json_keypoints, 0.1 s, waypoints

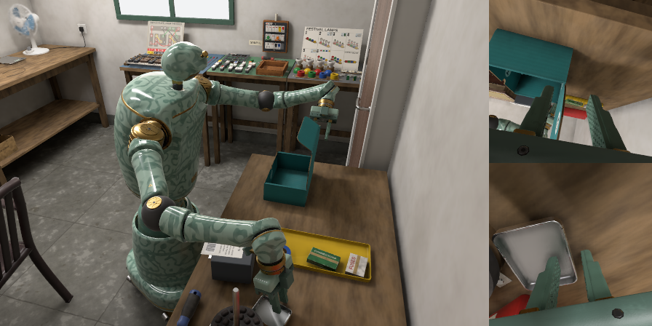R 611 -555 20, 21 -8 -97, 34 94 -1, 26. L 652 181 125, -5 -75 -66, 100 -4 -3, 40. Base. Camera 663 -1121 794, -21 82 -53, 97 24 0
{"right": {"points": [585.5, -544.8, 136.9, 603.3, -576.6, 20.3, 619.1, -533.2, 20.0]}, "left": {"points": [657.7, 270.3, 204.7, 682.0, 179.5, 124.3, 621.7, 181.9, 125.9]}, "base": [0.0, 0.0, 0.000]}

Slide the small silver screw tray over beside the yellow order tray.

{"right": {"points": [585.6, -545.2, 137.4, 608.1, -564.8, 20.7, 614.9, -545.7, 20.6]}, "left": {"points": [658.0, 271.0, 204.1, 681.5, 179.8, 123.9, 621.3, 182.3, 126.0]}, "base": [0.0, -0.1, 0.000]}
